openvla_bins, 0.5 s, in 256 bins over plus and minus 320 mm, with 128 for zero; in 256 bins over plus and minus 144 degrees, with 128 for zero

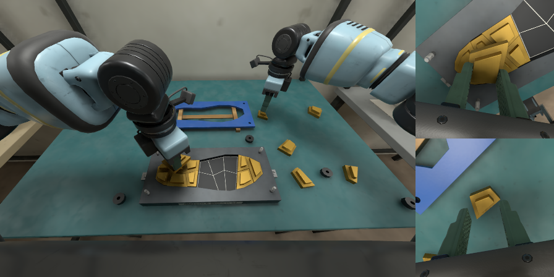R 221 -128 530, 0 63 78, 47 -69 55, 37. L -88 52 342, -1 62 78, 68 58 -46, 31. Base. Head 0 52. Camera 389, 0 -62 -78

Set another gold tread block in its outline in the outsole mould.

128 128 128 128 128 128 87 154 137 126 128 153 160 43 128 128 128 128 128
